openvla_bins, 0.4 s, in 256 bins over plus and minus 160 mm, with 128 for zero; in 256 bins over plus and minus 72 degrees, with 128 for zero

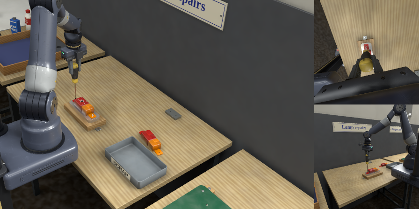R -380 -160 1770, -8 81 58, 68 -38 63, 31. Base. Camera 1136, 8 -82 -57

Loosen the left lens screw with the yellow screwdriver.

127 128 128 134 58 79 50 128 128 128
